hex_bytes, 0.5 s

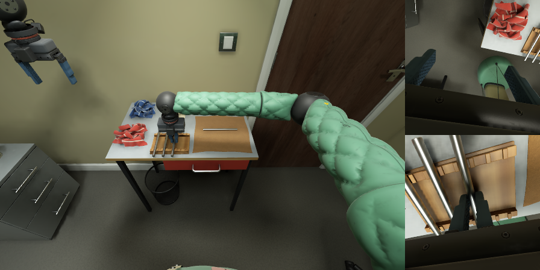R -131 584 525, 0 100 -1, 100 0 -1, 12. L -499 281 524, 0 100 0, 100 0 0, 110. Base. Head 0 46. Camera 1419, 0 72 69, 100 0 0

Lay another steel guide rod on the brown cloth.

80D8266CB800800800FF2800800800800800800000800800800800800
